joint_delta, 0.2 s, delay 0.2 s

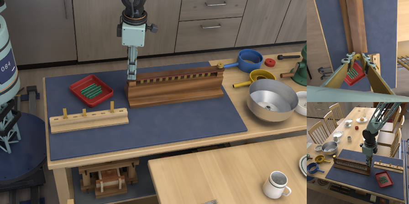R joints -2 36 117 0 28 168, 700 28 162, 0 0 -100, 25 -97 0, 25. Torso joints 166. Base. Camera 1019 -1042 1081, -14 70 -69, 96 27 8

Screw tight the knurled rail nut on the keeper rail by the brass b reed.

R500500500500500500515
